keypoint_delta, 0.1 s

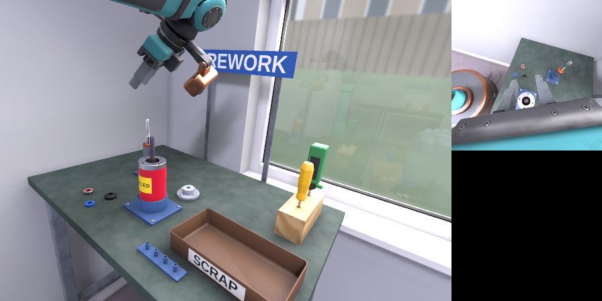R -203 35 572, -63 73 25, 16 -20 97, 35. Camera 1168, 3 32 95, 100 -9 0

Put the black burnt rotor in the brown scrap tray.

R529533484481481521498486518
